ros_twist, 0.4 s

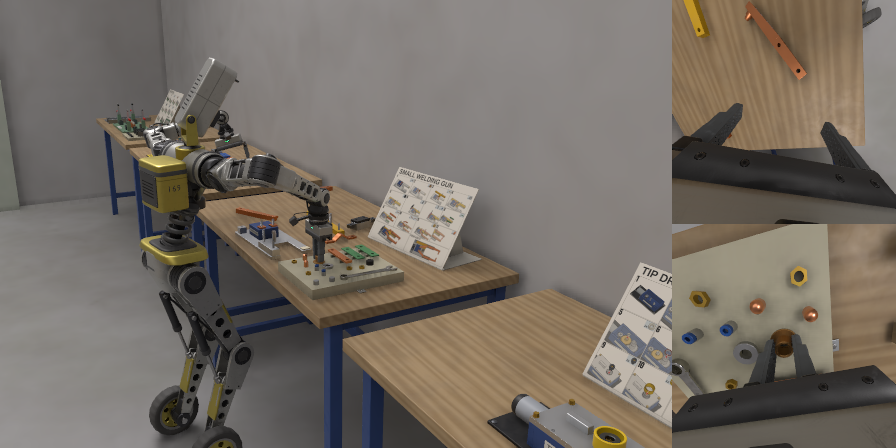R 269 -441 904, 0 0 -100, 18 98 0, 23. L 434 383 1060, 19 -17 -97, -76 60 -26, 110. Base. Camera -953 -2074 1664, 59 75 -30, 78 -62 0

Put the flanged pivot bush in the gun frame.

right_twist: {linear: {x: 0.006, y: 0.021, z: 0.074}, angular: {x: 0.00, y: 0.00, z: 0.00}}
right_gripper: {position: 0.000}
left_twist: {linear: {x: 0.000, y: 0.000, z: 0.000}, angular: {x: 0.00, y: 0.00, z: 0.00}}
left_gripper: {position: 0.110}
cmd_vel: {linear: {x: 0.000, y: 0.000}, angular: {z: 0.000}}
